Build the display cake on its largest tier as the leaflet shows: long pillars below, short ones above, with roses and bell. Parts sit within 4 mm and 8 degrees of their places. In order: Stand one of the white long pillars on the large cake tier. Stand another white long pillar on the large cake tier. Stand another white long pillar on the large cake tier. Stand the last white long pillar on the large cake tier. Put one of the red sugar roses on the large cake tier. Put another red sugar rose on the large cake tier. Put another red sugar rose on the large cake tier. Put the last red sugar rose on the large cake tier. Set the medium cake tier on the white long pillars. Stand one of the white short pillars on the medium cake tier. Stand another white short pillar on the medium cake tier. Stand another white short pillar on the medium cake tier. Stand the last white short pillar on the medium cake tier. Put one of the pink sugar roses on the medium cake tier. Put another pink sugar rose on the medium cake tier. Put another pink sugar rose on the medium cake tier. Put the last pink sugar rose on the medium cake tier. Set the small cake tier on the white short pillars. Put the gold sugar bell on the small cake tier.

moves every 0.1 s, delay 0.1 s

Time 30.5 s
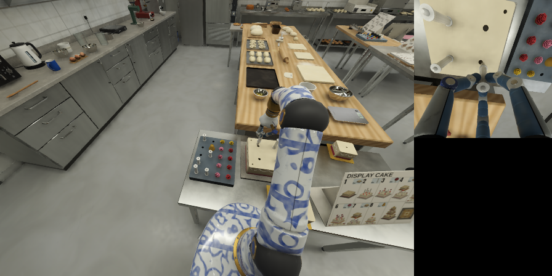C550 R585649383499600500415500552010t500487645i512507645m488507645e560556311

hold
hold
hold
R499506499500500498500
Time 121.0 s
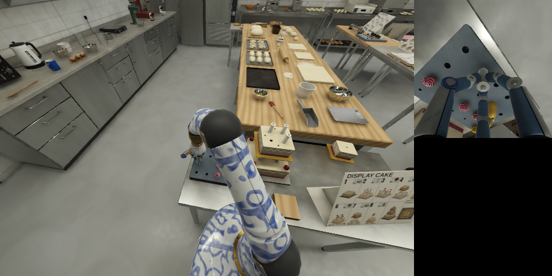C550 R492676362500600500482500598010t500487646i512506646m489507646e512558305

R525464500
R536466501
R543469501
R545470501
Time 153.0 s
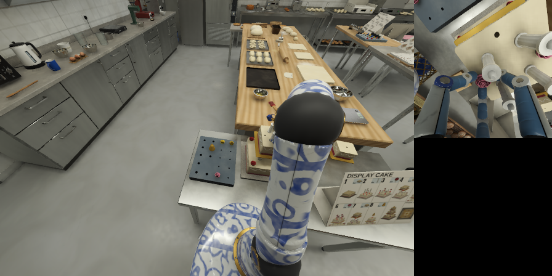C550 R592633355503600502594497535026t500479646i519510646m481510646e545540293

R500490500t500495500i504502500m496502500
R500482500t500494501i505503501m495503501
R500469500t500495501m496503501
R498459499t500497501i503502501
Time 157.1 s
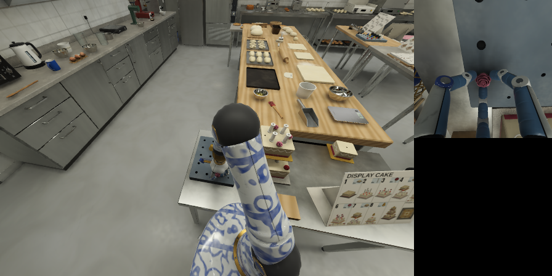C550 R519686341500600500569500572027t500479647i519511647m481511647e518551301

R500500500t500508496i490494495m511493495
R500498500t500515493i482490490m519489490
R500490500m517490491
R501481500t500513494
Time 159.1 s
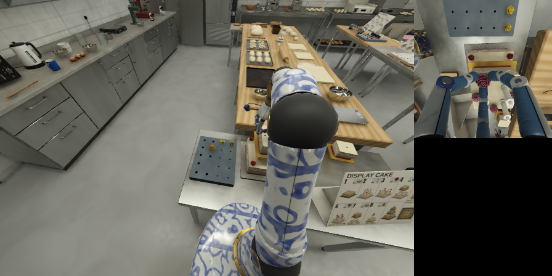C550 R570619366500600500567500574022t500481646i517509646m484510646e540539291

R528500515
R516518509
R506524504501499499500t500515493i479490489m518487489
R502521501t500517492i478489487m520486487
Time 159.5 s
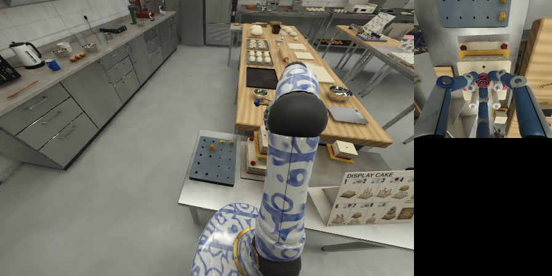C550 R580621371500600499567501574022t500481646i517509646m484510646e544544299

R501512500t500518491i477488486m521485486
R500504500500500500500t500515493i480490489m519487489
Rt500512494i484492491m515489491
hold
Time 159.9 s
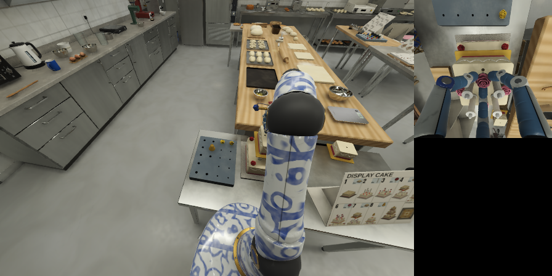C550 R581625371500600500566500575022t500481646i517509646m484510646e544545300

R500500500
R499504500
R499509500
R499510500
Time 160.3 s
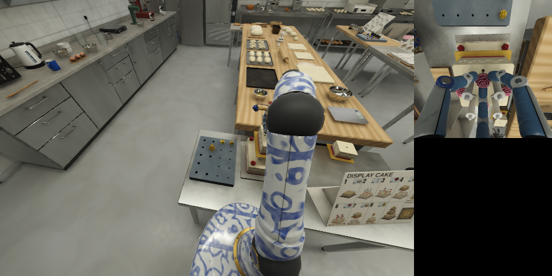C550 R580627371500600500566500575023t500481646i517509646m483510646e544545300

R500509500
R500509499
R500510500
R500510500
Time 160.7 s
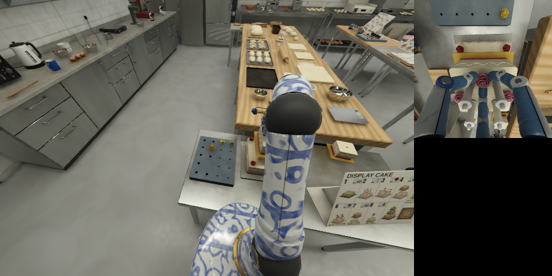C550 R580632371500600500566500575023t500481646i517509646m483510646e544546302

R500508500
R500504500
R500501500
hold
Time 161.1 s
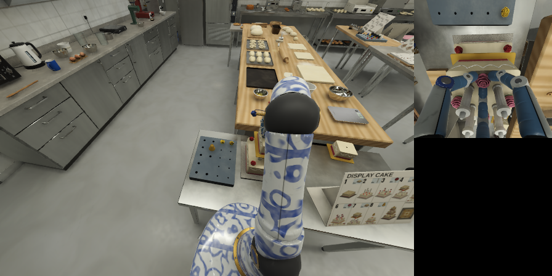C550 R580634371500600500566500575023t500481646i517509646m483510646e544546302

hold
Rt500506497i492496496m508494496
R500499500t500500501i499500500m501500500
Rt500499500i501500500m499500500
R500499500t500499500i501501500m499501500
R500498500t500498499i501501499m499501499
R500497500t500498500i502501500m498501500
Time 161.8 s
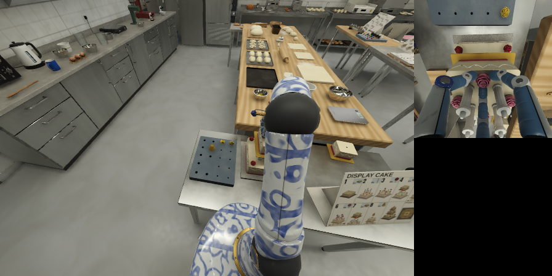C550 R580633371500600500566500575027t500478646i519511646m481511646e544546302

R500491500t500491500i507504500m492505500
R500483500t500486500i512507500m487507500
R500469500t500482500i516509500m484509500
R502459502500499500500t500482500i517510500m484509500
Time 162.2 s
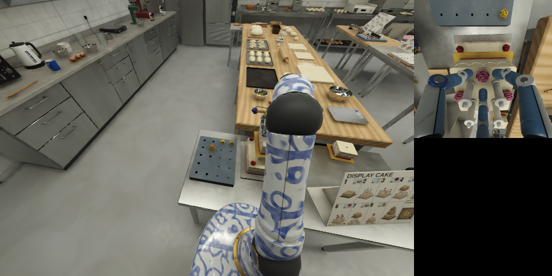C550 R580625371500600500566500575053t500465646i529516646m470517646e544545300

R505460509500497500500t500482500i517510500m484510500
R509467518500494500500t500482500i517510500m483510500
R514485527500490500500t500482500i517510500m483510500
R517500533500487500500t500482500i516510500m483509500
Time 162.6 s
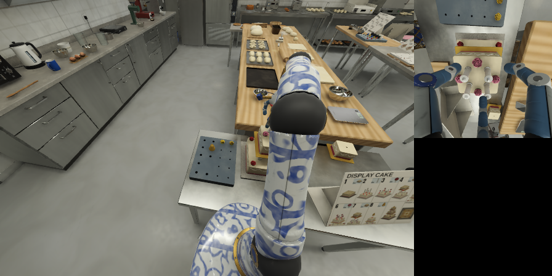C550 R583612377501600501561499579093t500445647i547527646m453527647e547546301

R514507529500489500500t500486500i514509500m485508500
R510507520500493500500t500490500
R505504509
Rt500497500
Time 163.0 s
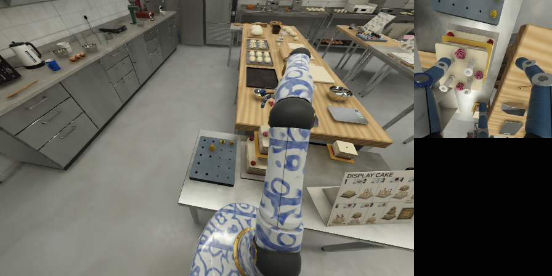C550 R588614387500600500550500587130t500427647i563537647m437536647e553556313

Rt500499500
hold
hold
B500497500
B500491500
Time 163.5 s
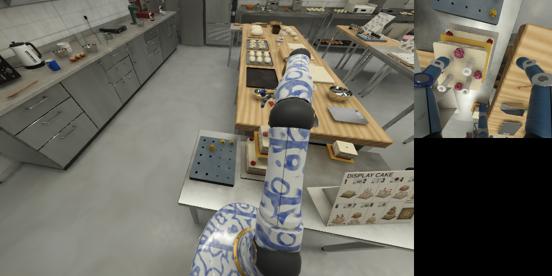C550 R589615387500600500550500587132t500426647i564537647m436537647e554557313

B500485500
R502500500 B500479500
B500472500
B500466499
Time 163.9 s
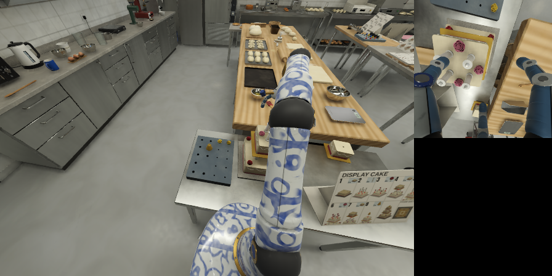C550 R589615387501600500550500587132t500426647i564537647m436537647e556557313

B500461499
B500456500
B500452500
B500448499
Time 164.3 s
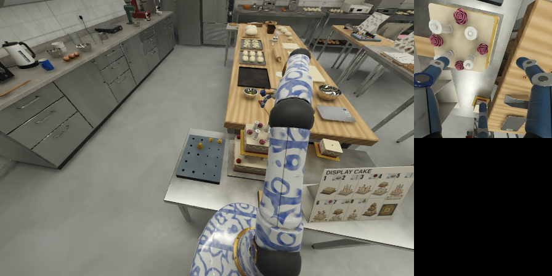C550 R589615387501600500550500587132t500426647i564537647m436537647e557557313

B499445499
B499441500
B500440500
B500438499
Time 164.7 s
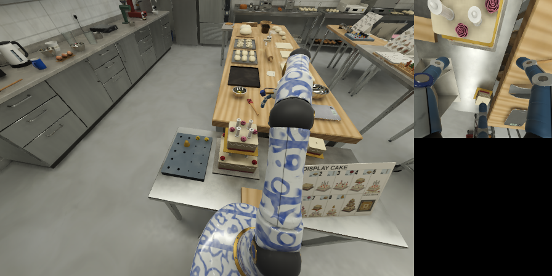C550 R589615387500600500550500587132t500426647i564537647m436537647e554557313

B500437499
B500438499
B500438500
B500440500
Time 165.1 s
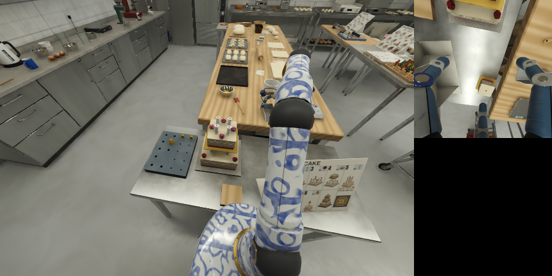C550 R589615387500600500550500587132t500426647i564537647m436537647e554557313

B500442499
B499445499
B499448500
B500452500
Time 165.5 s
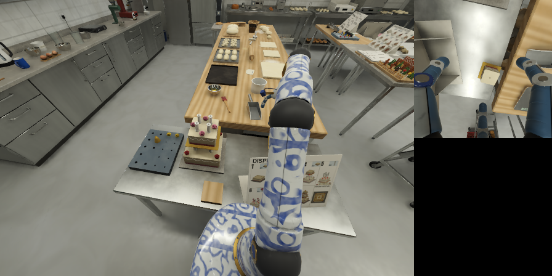C550 R589615387500600500550500587132t500426647i564537647m436537647e554557313

B500457499
B500462499
B500467500
B500473500
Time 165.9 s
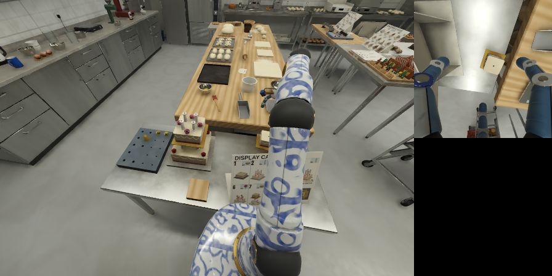C550 R589615387500600500550500587132t500426647i564537647m436537647e554557313

B500478500
B500485500
B500492500
hold
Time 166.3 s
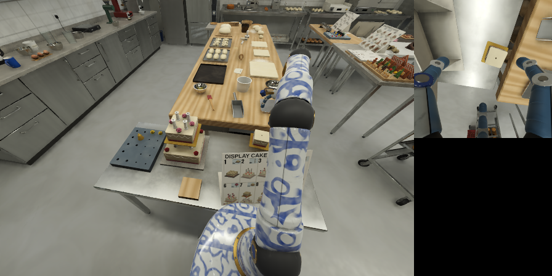C550 R589615387500600500550500587132t500426647i564537647m436537647e553557313

hold
hold
hold
R501508502500499500500
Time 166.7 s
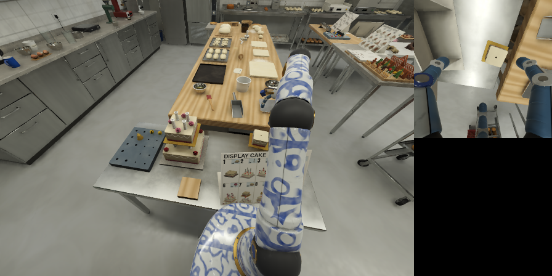C550 R589615387500600500550500587132t500426647i564537647m436537647e554557313

R502518506
R504531511500497500500
R505542514500495500500
R506550516500494500500
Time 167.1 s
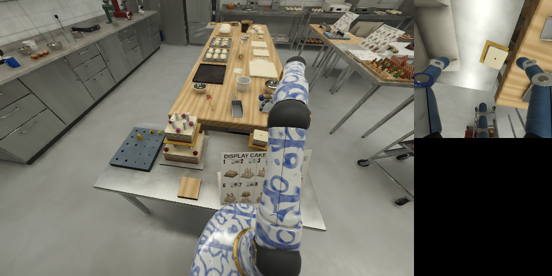C550 R590625391500600500547500588132t500426647i564537647m436537647e555560316

R506552517501493500500
R506552517501493500500
R506552518501493500500
R506550517501494500500
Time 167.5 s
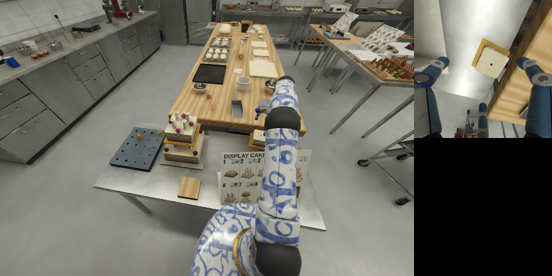C550 R592647397500600499538501592132t500426647i564537647m436537647e558571323

R506547516501494500500
R504536512501496500500
R503524508501498500500
R501510504501499500500
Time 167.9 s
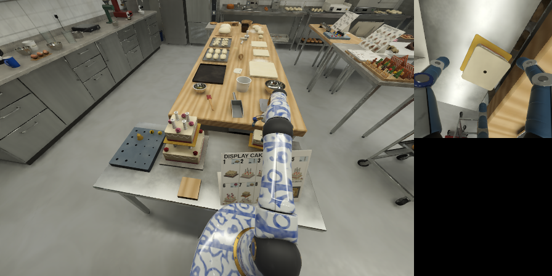C550 R594665403500600499531501595132t500426647i564537647m436537647e562586329

R501503501
hold
hold
hold
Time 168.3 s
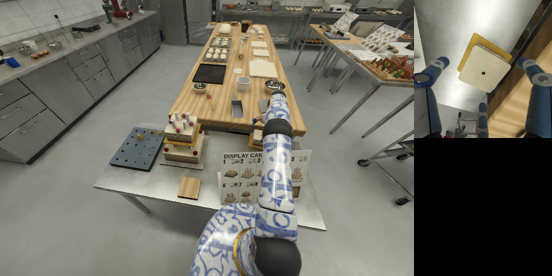C550 R595667404500600500531500595132t500426647i564537647m436537647e563588330

hold
R500507502
R501515504500499500500
R501523503
R501525501
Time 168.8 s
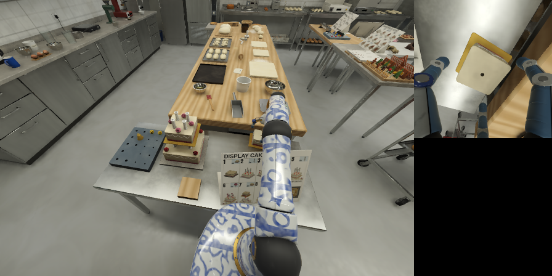C550 R595670405500600500530500595132t500426647i564537647m436537647e564591331

R500520499
R500512500
R500506500
hold
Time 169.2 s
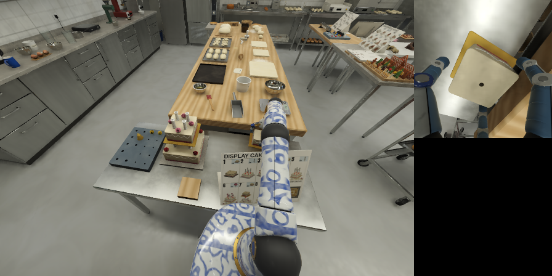C550 R595678405500600500530500595132t500426647i564537647m436537647e564595332

hold
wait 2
Rt500503500i498498500m502499500
R500500500t500509500i493495500m507496500
R500501500t500512500i490494500m510495500
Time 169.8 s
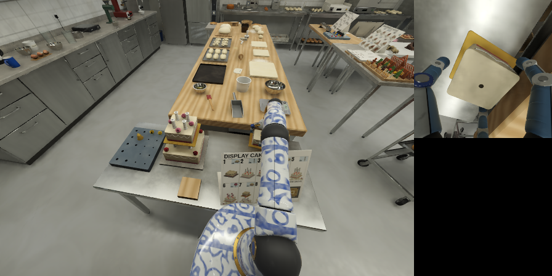C550 R595679405500600500530500595129t500427647i562536647m437536647e564596332

Rt500510500i490494500m510495500
R500501500t500506500i489494500m510495500
R500501500t500504500i489494500m510494500
R500501500t500504500i500501500m499501500
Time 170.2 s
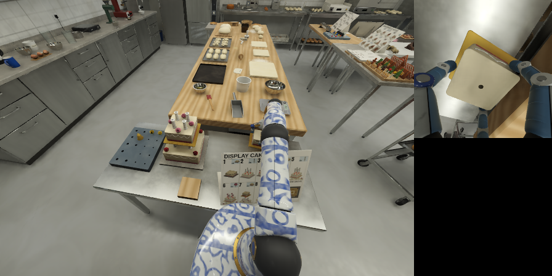C550 R595679405500600500530500595106t500439647i553530646m446531647e564596332

R500501499t500506500
Rt500502500i498500500m502501500
R500500500t500508500i479489499m521488499
R500499500t500522498i462478493m538478494
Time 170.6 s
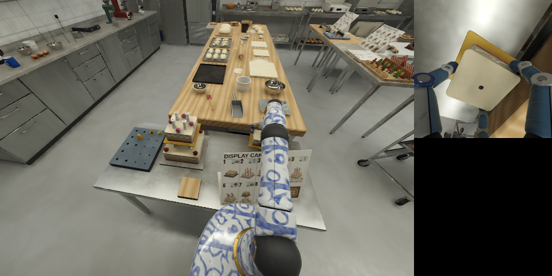C550 R595679405500600500530500595103t500443647i552529646m446530646e564596332

R500497500t500534494i451473485m549472486
R500491500m549475486
R499482500i452477485
R497469497m548477486
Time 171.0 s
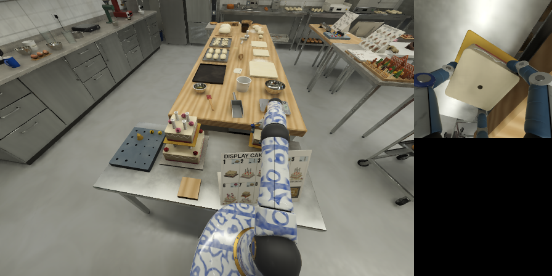C550 R595677405500600500530500595099t500444647i551526646m448527647e564595332

R495457494
R492449490500499500500m549476486
R491446489500498500500e487464488
R490445488
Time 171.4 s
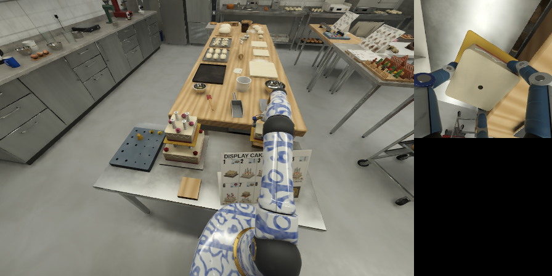C550 R593659402500600501529499596099t500444646i551527646m448528647e561583329

R490445488499498500500
R490444488499498500500
R490445488499498500500
R490445488
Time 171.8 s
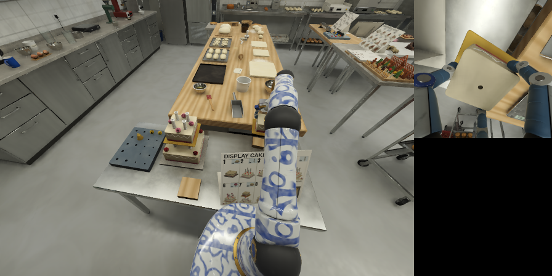C550 R588635397500600501527499596099t500444646i551527646m448528647e557569322

R490446489499498500500m549477486
R490449490
R492453490
R494465492500499501500
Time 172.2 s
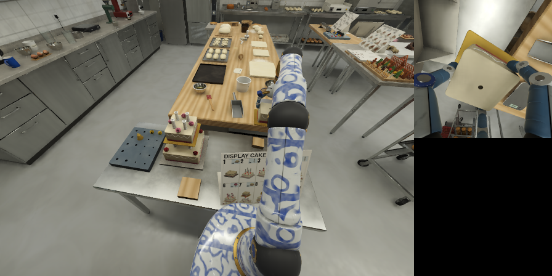C550 R584611392501600500524500597099t500444646i551527646m448528647e556561317

R496477495
R498489498
hold
hold
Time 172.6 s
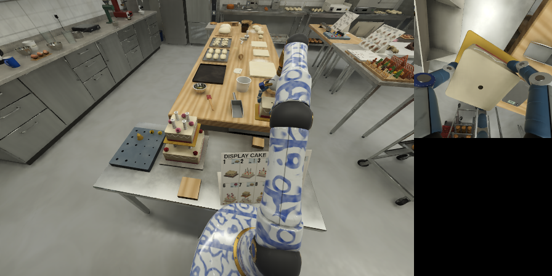C550 R583605391500600501524500597099t500444646i551527646m448528647e556560316

hold
Ri451478485m550478486
R500499499
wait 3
B500501500
B500506500
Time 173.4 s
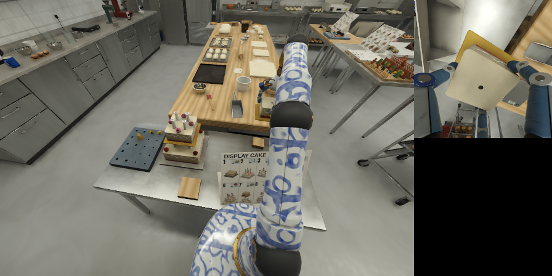C550 R583605391500600500524500597099t500445646i551527646m448528647e556560316

B500512500
B500519500
B500525500
B500531500
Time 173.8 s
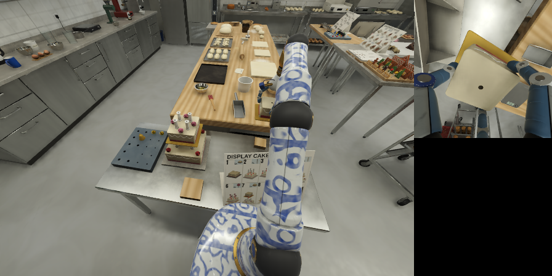C550 R583605391499600500524500597099t500445646i551527646m448528647e556560316

B500537500
B500542500
B500545500
B500549500
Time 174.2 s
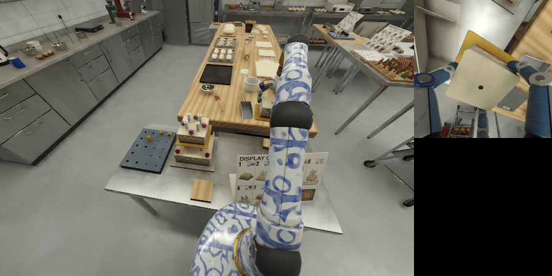C550 R583605391500600500524500597099t500445646i551527646m448528647e554560316

B500552500
B500555500
B500555500
Rt500531495i450479485 B500556500
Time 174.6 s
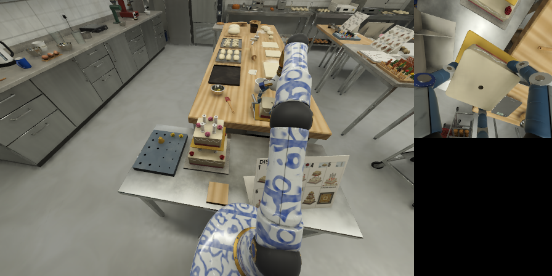C550 R583605391500600500524500597099t500445646i551527646m448528647e556560316

B500555500
Rm551478485 B500553500
B500552500
B499550500
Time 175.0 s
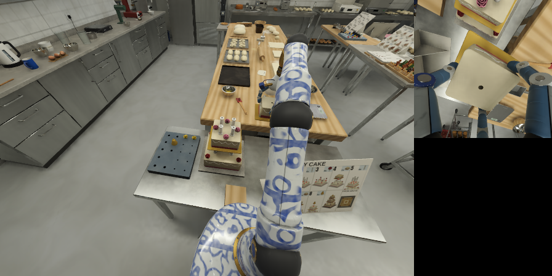C550 R583605391500600500524500597099t500445647i551528646m448528647e556560316

B499546500
B500540500
B501536500
B500531500
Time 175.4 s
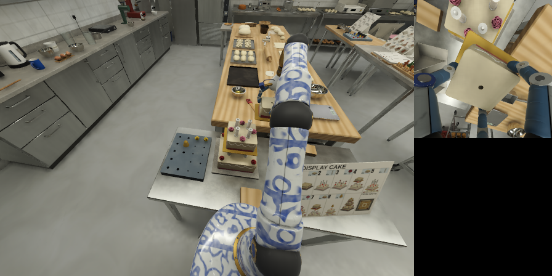C550 R583605391500600500524500597099t500445647i551528646m448528646e556560316

B500525501
B500518500
B500512500
Rt500530495m551479485
